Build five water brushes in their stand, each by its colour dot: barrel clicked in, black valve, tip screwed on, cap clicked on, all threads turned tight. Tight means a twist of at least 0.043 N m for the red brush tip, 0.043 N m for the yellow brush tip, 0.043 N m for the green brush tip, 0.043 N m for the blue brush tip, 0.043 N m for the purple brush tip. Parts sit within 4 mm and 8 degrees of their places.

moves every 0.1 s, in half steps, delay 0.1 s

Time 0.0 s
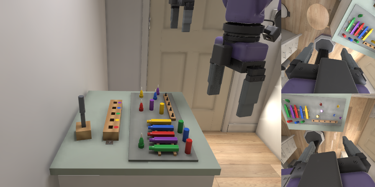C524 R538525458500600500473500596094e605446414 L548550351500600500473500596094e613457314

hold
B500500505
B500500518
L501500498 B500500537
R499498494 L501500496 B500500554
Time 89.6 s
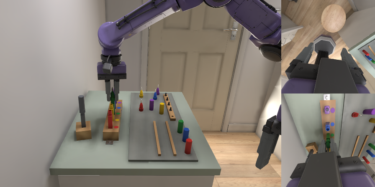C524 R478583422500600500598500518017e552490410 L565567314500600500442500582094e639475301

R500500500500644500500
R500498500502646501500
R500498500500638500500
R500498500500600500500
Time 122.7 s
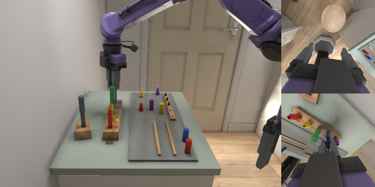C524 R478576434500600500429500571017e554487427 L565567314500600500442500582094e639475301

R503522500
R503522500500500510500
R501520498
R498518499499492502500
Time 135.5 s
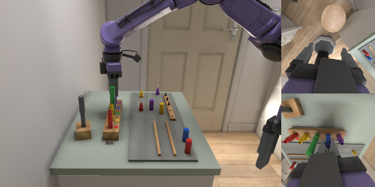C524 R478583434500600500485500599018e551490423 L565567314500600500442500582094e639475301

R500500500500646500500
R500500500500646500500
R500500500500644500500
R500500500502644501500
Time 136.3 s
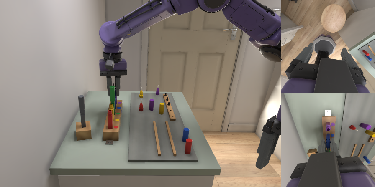C524 R478583434500600500600500510018e550493412 L565567314500600500442500582094e639475301

R500500500500646500500
R500500500502644501500
R500500500502644501500
R500500500502638501500
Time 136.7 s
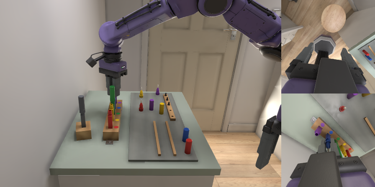C524 R478584434500600500576500434018e550496407 L565567314500600500442500582094e639475301

R500500500500600500500
R500500500500556500500
R500500500500520500500
hold
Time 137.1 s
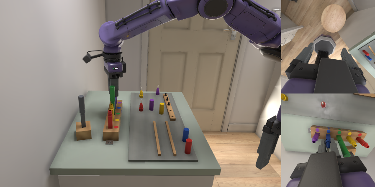C524 R478584434500600500532500405018e550497405 L565567314500600500442500582094e639475301

hold
hold
R500500500500522500500e500506490
R500500500500542500500
R500500500500542500500
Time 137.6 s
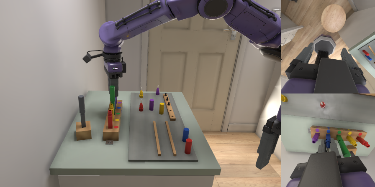C524 R478584434500600500529500404018e550497405 L565567314500600500442500582094e639475301

hold
R501500498500510500500
hold
hold
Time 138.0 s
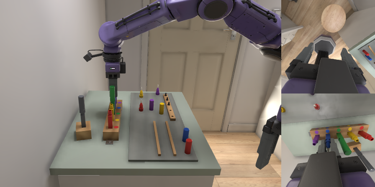C524 R477584434500600500511500401018e549498404 L565567314500600500442500582094e639475301

hold
hold
R502500501500500500508
hold
hold
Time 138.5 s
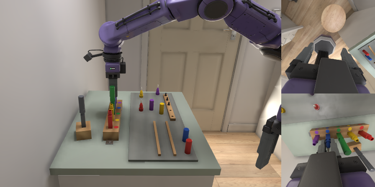C524 R478584434500600500511500401026e550498403 L565567314500600500442500582094e639475301

hold
R500494500
R500472500
R501442498
R511410491500494500500
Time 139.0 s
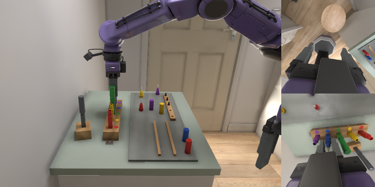C524 R478582434500600500511500401026e550497403 L565567314500600500442500582094e639475301

R528396481500488500500
R558414460500480500500
R588446443500476500500e577434437
R609484428500472500500
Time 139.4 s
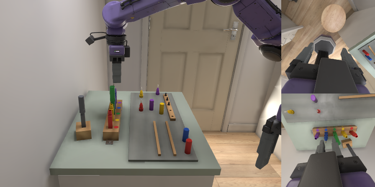C524 R483567430500600500518500402026e556488402 L565567314500600500442500582094e639475301

R618508422501472498500
R619524423501470498500
R619534423500470497500
R617540426500470497500
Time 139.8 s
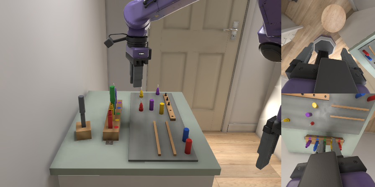C524 R498567419499600500531501405026e570479389 L565567314500600500442500582094e639475301

R615546425500472497500e582464475
R614550427501472498500e576454500
R614554427500470500500e569452517
R611556427498470499500e558458522
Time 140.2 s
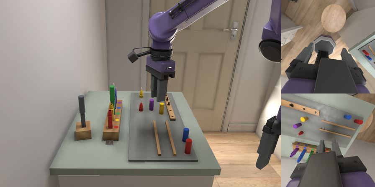C524 R517574407500600500546500411026e584474383 L565567314500600500442500582094e639475301

R606558431498470499500e546472515
R590558439500470497500e525480520
R571556453500472500500e507488517
R545540471498480499500
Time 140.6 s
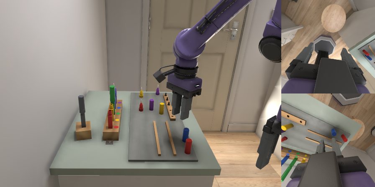C524 R536584395500600501562501421026e592468386 L565567314500600500442500582094e639475301

hold
R508506496
hold
hold
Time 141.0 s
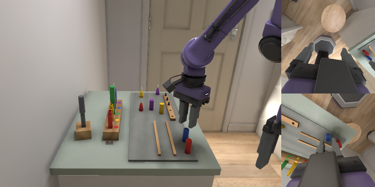C524 R540588392500600500567500426026e592467388 L565567314500600500442500582094e639475301

R498520499
R498540499
R500548500
R500542500
R500530500
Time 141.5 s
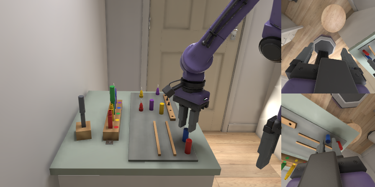C524 R540593392500600500567500426026e588469388 L565567314500600500442500582094e639475301

R500522500502500501500
R502514501
hold
R500502500
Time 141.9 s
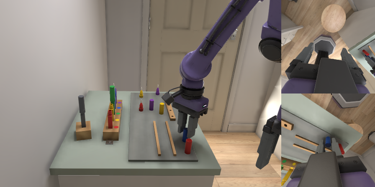C524 R540597392500600500567500426026e584471387 L565567314500600500442500582094e639475301

R500500500500500500474
hold
hold
hold
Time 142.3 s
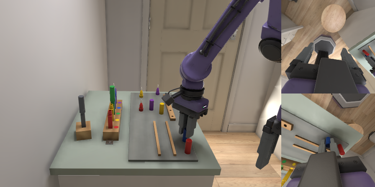C524 R540597392500600500567500426017e584471387 L565567314500600500442500582094e639475301

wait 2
R490476507500496500500
R476450517500490500500
R448428534500482500500
R424422551500476500500
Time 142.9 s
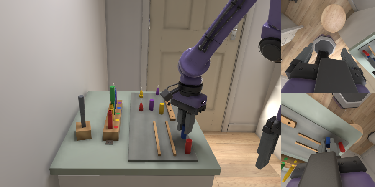C524 R537593393500600500569500428017e585470388 L565567314500600500442500582094e639475301

R403424563500472500500
R393428571500472500500
R390432574500472500500
R390434574500472500500
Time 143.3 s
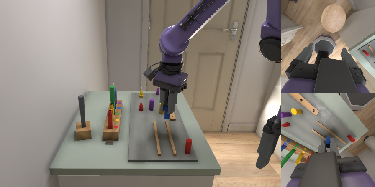C524 R522581403500600500579500439017e583468394 L565567314500600500442500582094e639475301

R390436574502470501500
R389438575502470501500
R386440576502470501500
R385444578502470501500
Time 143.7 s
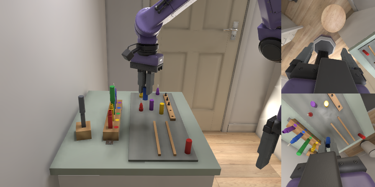C524 R505570415500600500588500453017e575469403 L565567314500600500442500582094e639475301

R385450578500472500500
R386460576502472501500
R399482568500472500500
R419502555500472503500
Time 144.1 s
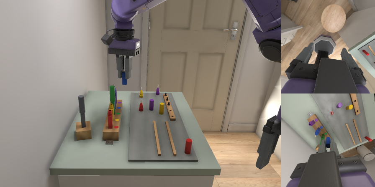C524 R488563426501600500594499466017e564475414 L565567314500600500442500582094e639475301

R448512534499480502500
R474508516500488503500
hold
hold
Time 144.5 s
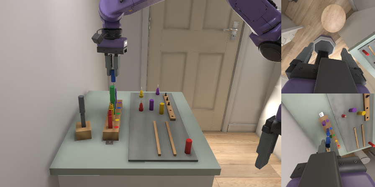C524 R478564434501600500598499478017e556483420 L565567314500600500442500582094e639475301

R501500498
hold
hold
R500512500
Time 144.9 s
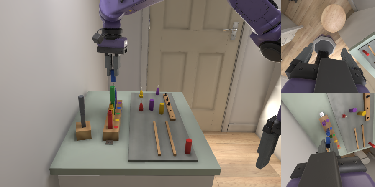C524 R478564434500600500598500478017e556483420 L565567314500600500442500582094e639475301

R501524498
R501538498
R501548498
R500550500
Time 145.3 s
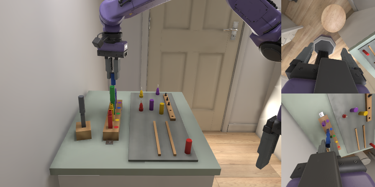C524 R478567434500600500598500478017e556484420 L565567314500600500442500582094e639475301

R500548500
R500546500
R500546500
R500534500
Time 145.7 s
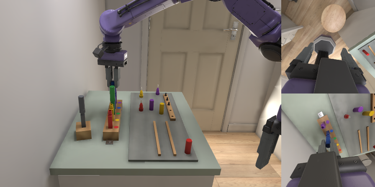C524 R477575434500600500598500478017e554487420 L565567314500600500442500582094e639475301

R502534501
hold
hold
hold
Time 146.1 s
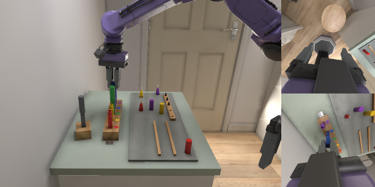C524 R478575433499600501598501479017e553487419 L566567314500600500442500582094e639475301

hold
R498512503
R498498503
R498496503
R499496502
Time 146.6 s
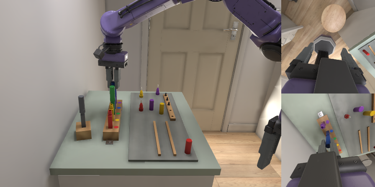C524 R478575434499600500598501479017e553487419 L566567314500600500442500582094e639475301

hold
hold
R500496500500500500510
R500496500500500500509
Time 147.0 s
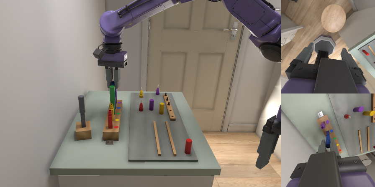C524 R478575434500600500598500478017e553487420 L565567314500600500442500582094e639475301

hold
hold
R502484501
R500458500
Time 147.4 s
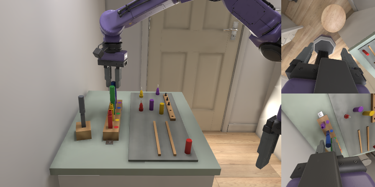C524 R478575434500600500598500478026e553487420 L565567314500600500442500582094e639475301

R520444507500494500500
R556448518500482500500
R593474532500472500490
R617506542500466500500
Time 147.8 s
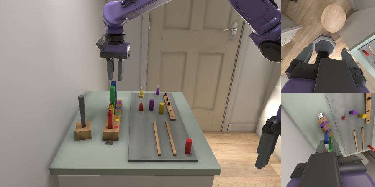C524 R480568435500600500598500481026e557482420 L565568314500600500442500582094e639475301

R626530544500464500500
R628548545501464498500
R624554543501462498500
R623560541500462497500
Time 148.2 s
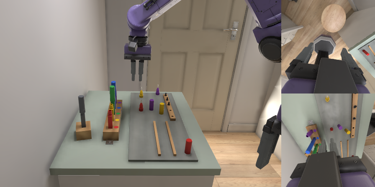C524 R499570441499600500600501500016e569471424 L565567314500600500442500582094e639475301

R621562540500462497500e536478516
R620564542500464497500e524484498
R611560538501464498500e514490491
R596554534501464498500e507496497
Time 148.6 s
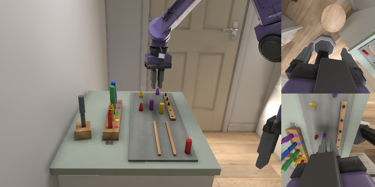C524 R521582449500600500597500524016e575467427 L565567314500600500442500582094e639475301

R571542524501470498500e502498501
R541526515e499500502
R518512506500492500500e498500499
hold
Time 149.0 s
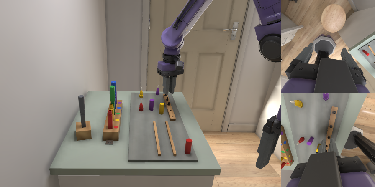C524 R532588453500600500592500538016e576466427 L565567314500600500442500582094e639475301

R500500500
hold
R500502500
R500522500
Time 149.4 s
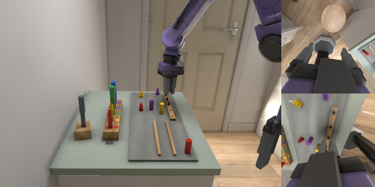C524 R532588453500600500592500539016e576466427 L565567314500600500442500582094e639475301

R499544502
R499556502
R497552500
R500540500
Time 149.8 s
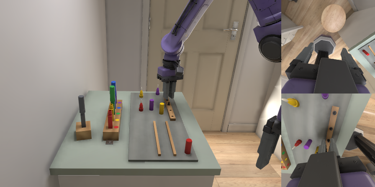C524 R532595453501600500592499539016e572469429 L565567314500600500442500582094e639475301

R501528498
R503516500
R500508500
hold
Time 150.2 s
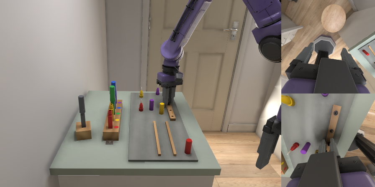C524 R532600453500600500592500539016e569472431 L565567314500600500442500582094e639475301

R500500500500500500484
R500500500
hold
hold
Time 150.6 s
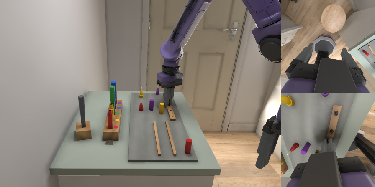C524 R532600453500600500592500539005e568472431 L565567314500600500442500582094e639475301

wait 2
R500472500500496500500
R496442499500490500500
R478406496500480500500
R457392494500474500500e547464465
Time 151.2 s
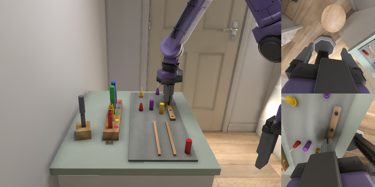C524 R532595453500600500591500542005e570470430 L565567314500600500442500582094e639475301

R425396491500468500500e522482462
R398414488500466500500
R376438485500464500500
R364458484500466500500
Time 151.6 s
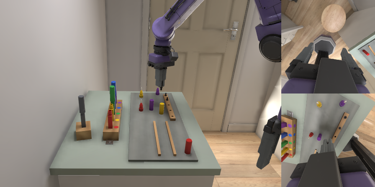C524 R523580452500600500584500555005e576466425 L565567314500600500442500582094e639475301

R361476484500466500500
R360486483499466502500
R360498483499466502500
R361506484499466502500
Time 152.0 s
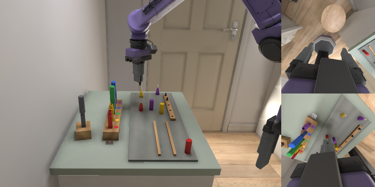C524 R498574449501600500570499572005e566473426 L565567314500600500442500582094e639475301

R374514486500466503500
R395516489500466503500
R433512494500476503500
hold
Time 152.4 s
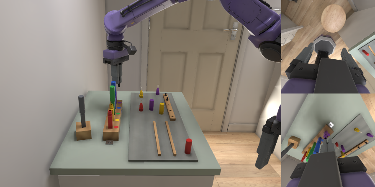C524 R478576447501600500555499584005e554487429 L565567314500600500442500582094e639475301

R491502499
R498500499
hold
hold
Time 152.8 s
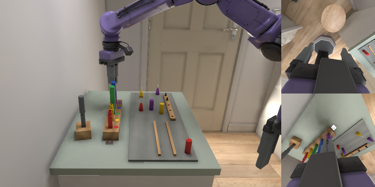C524 R475576447500600500552500585005e552491430 L565567314500600500442500582094e639475301

hold
R502504501
R502510501
R502514501
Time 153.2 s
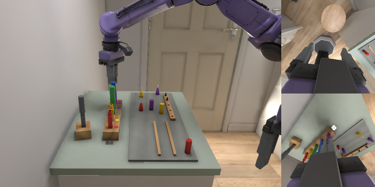C524 R475577447500600500552500585005e552491430 L565567314500600500442500582094e639475301

R500518500
R500520500
R500520500
hold
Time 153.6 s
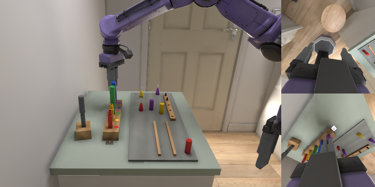C524 R475579447500600500552500585005e551492430 L565567314500600500442500582094e639475301

R500506500
hold
hold
R500502500500500500512
hold
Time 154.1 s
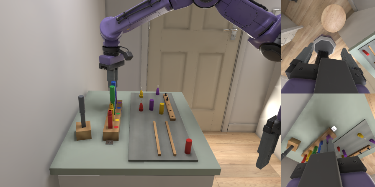C524 R475581447500600500552500585005e550493430 L565567314500600500442500582094e639475301

hold
hold
R500494500
R500472500
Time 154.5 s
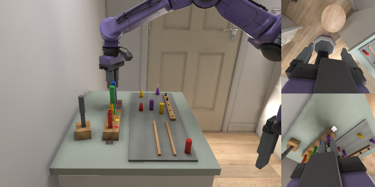C524 R475581447500600500552500585017e550493430 L565567314500600500442500582094e639475301

R506450505500496500500
R534452525500488500500
R569472552500476500510
R596500572500468500500
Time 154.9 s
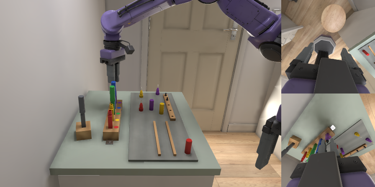C524 R477575448500600500549500587017e552489430 L565568314500600500442500582094e639475301

R608518583500464500500
R610528584498464499500
R608534583500464497500e548464542
R608536580501464498500e539472525
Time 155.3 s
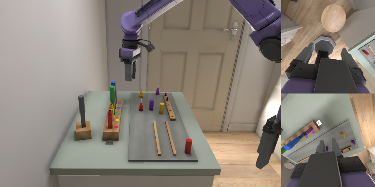C524 R492577460499600500534500594027e562480438 L565567314500600500442500582094e639475301

R608536580501464498500e527478507
R606536581501464498500e520484500
R605536580501464498500e510490500
R592536571500462500500e504496501
